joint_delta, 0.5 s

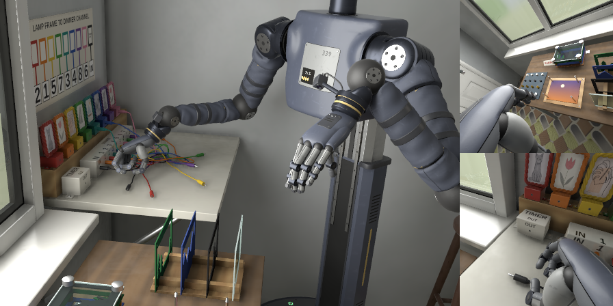R joints -15 35 8 108 27 -48 56, 480 -392 33, 32 39 -87, 77 -64 0, 7, tips 17 31 106, 18 63 108, 6 43 74, -10 40 66, -22 39 59. L joints 17 45 2 139 45 -107 33, 423 291 260, 0 0 -100, -100 0 0, 96, tips 15 12 123, 21 -106 124, 4 -106 125, -13 -107 122, -28 -104 102. Torso joints 754. Base. Camera 1150 934 646, -59 -74 -34, -79 61 5

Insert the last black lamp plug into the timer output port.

R510491487483493511495501t500500500i500500500m500500500r500500500l500500500 L500500500499500500500500 B500500500
